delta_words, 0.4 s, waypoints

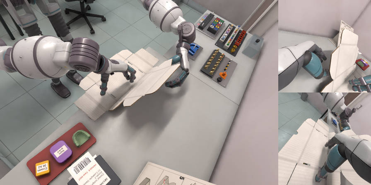R 10 608 399, 14 98 -17, 78 0 63, 119, tips 21 -14 152, 30 128 154, 6 130 155. L 230 589 447, -69 55 -47, -57 -2 82, 40, tips 22 -28 153, 30 -88 155, 6 -88 155. Base. Camera 1498, 15 85 51, 98 -18 0

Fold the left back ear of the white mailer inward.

R right 3 down 20 near 12 tipaway 2 ccw 4t500500500i501501500m500500500 L right 9 down 11 away 21 tipaway 1 ccw 4 tipright 3 open 1t500501500i500500500m500500500 B500500500
